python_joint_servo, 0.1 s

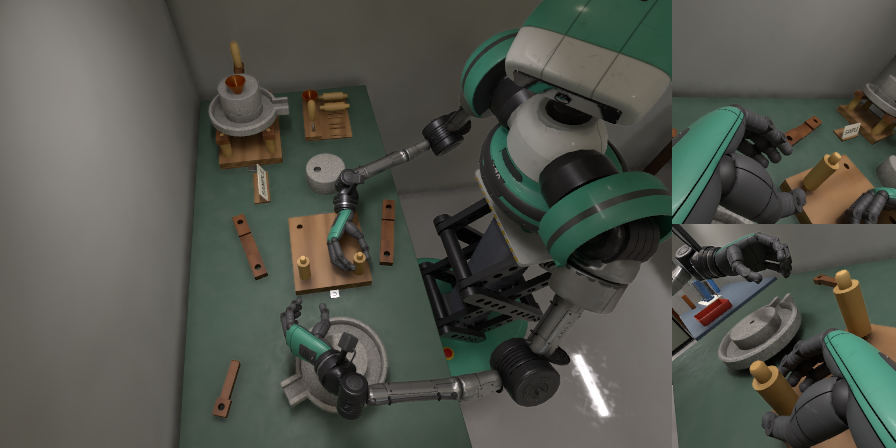R joints 11 21 -21 96 89 -59 -3, 407 10 72, -42 81 -41, 88 48 5, 35, tips 16 22 125, 21 72 125, 4 72 125, -12 72 121, -27 75 109. L joints 29 29 -10 81 96 -68 1, 546 147 156, -25 -86 -44, -95 29 -4, 36, tips 15 -21 125, 21 -72 125, 4 -72 125, -12 -73 122, -28 -75 110. Torso joints 258. Base. Camera 548 490 976, -10 -55 -83, -98 17 0
right.servo_j([0.190, 0.360, -0.363, 1.681, 1.550, -1.038, -0.053])
right.gripper.move(0.035)
right.move_thumb(0.016, 0.022, 0.125)
right.move_index(0.021, 0.072, 0.125)
right.move_middle(0.004, 0.072, 0.125)
right.move_ring(-0.012, 0.072, 0.121)
right.move_little(-0.027, 0.075, 0.109)
left.servo_j([0.514, 0.515, -0.178, 1.406, 1.676, -1.186, 0.024])
left.gripper.move(0.036)
left.move_thumb(0.015, -0.021, 0.125)
left.move_index(0.021, -0.072, 0.125)
left.move_middle(0.004, -0.072, 0.125)
left.move_ring(-0.012, -0.073, 0.122)
left.move_little(-0.028, -0.075, 0.110)
torso.move(0.258)
base.move(0.000, 0.000, 0.000)

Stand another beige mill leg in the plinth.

right.servo_j([0.201, 0.379, -0.349, 1.700, 1.561, -1.054, -0.029])
right.gripper.move(0.038)
right.move_thumb(0.015, 0.020, 0.125)
right.move_index(0.021, 0.074, 0.125)
right.move_middle(0.004, 0.074, 0.125)
right.move_ring(-0.012, 0.074, 0.121)
right.move_little(-0.027, 0.076, 0.109)
left.move_little(-0.028, -0.076, 0.109)
